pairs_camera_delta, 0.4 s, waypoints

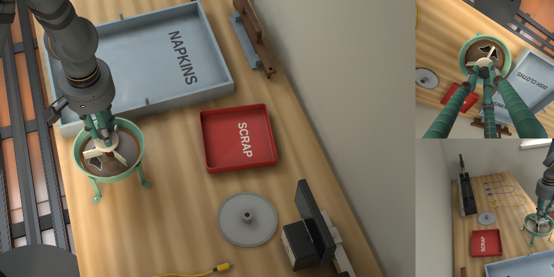R -225 -11 1239, 4 55 84, -100 -3 6, 27. Camera 1187, -4 -54 -84

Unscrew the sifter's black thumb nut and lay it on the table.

position x=+0 y=+0 z=+0 rotation rx=-2.0 ry=-30.6 rz=-46.3 grip=-6
